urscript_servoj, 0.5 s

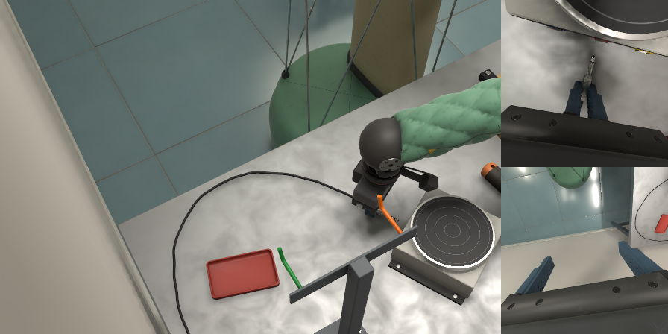R joints 132 25 -89 105 -48 98 -97, 542 50 548, 0 0 -100, 0 100 0, 110. L joints 38 106 -60 129 87 -66 -38, 438 600 14, 0 0 -100, 91 42 0, 12. Torso joints 557. Camera 903 1032 1113, -24 -49 -84, -85 53 -6
servoj([2.3057, 0.4400, -1.5493, 1.8241, -0.8411, 1.7082, -1.6942]) # right
rq_move(0) # right
servoj([0.6685, 1.8551, -1.0511, 2.2536, 1.5124, -1.1459, -0.6641]) # left
rq_move(228) # left
set_torso([0.557])

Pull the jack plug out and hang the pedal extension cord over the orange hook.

servoj([2.3055, 0.4385, -1.5494, 1.8237, -0.8411, 1.7078, -1.6934]) # right
servoj([0.6684, 1.8545, -1.0500, 2.2527, 1.5143, -1.1473, -0.6651]) # left
rq_move(182) # left
